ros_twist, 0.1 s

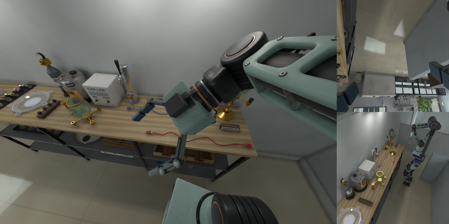R 96 271 405, -43 61 -67, -71 -68 -16, 138. Base. Head 20 49. Camera -6 161 682, 62 23 -75, 35 -94 0

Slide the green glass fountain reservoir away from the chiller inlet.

twist: {linear: {x: 0.000, y: 0.000, z: 0.000}, angular: {x: 0.00, y: 0.00, z: 0.00}}
gripper: {position: 0.138}
cmd_vel: {linear: {x: 0.005, y: 0.123}, angular: {z: 0.07}}
head: {pan: 0.00, tilt: 0.00}
